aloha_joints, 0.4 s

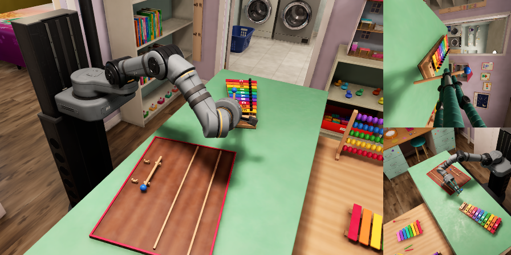R joints -10 29 58 69 18 120 56, 624 151 141, -11 94 -32, -65 18 74, 14. Torso joints 703. Base. Camera 875 -710 665, -36 73 -58, 89 46 2
[-0.171, 0.506, 1.016, 1.213, 0.312, 2.101, 0.974, 0.11, 0.703, 0.000, 0.000, 0.000]

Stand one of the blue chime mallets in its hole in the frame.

[-0.173, 0.362, 1.254, 0.969, 0.550, 2.211, 1.119, 0.07, 0.703, 0.000, 0.000, 0.000]
